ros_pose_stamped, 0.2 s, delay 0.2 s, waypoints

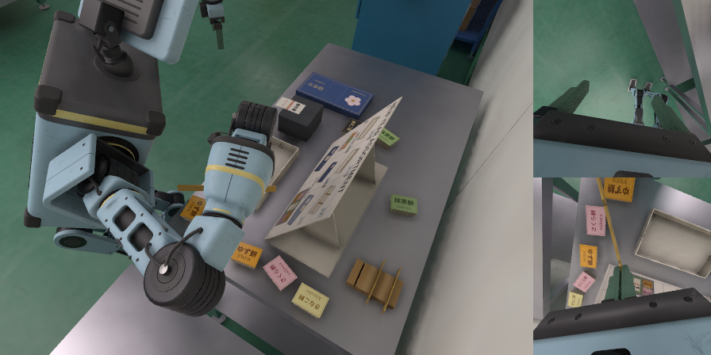R 377 -287 1023, -9 2 -100, 25 97 0, 1. L 404 343 1048, 0 1 -100, -1 -100 -1, 110. Base. Camera 300 -752 1677, 15 58 -80, 97 -25 0
right_pose: {position: {x: 0.3772, y: -0.2867, z: 1.0226}, orientation: {x: -0.127, y: -0.991, z: -0.003, w: 0.046}}
right_gripper: {position: 0.0015}
left_pose: {position: {x: 0.4038, y: 0.3425, z: 1.0483}, orientation: {x: -1.000, y: 0.003, z: 0.001, w: 0.003}}
left_gripper: {position: 0.1100}
base: {forward: 0.0000, left: 0.0000, turn_left: 0.000}

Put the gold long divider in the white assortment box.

right_pose: {position: {x: 0.4044, y: -0.1801, z: 1.0126}, orientation: {x: 0.030, y: -0.998, z: -0.002, w: 0.049}}
right_gripper: {position: 0.0000}
left_pose: {position: {x: 0.4034, y: 0.3431, z: 1.0479}, orientation: {x: -1.000, y: 0.003, z: 0.001, w: 0.003}}
base: {forward: -0.0001, left: 0.0001, turn_left: 0.000}
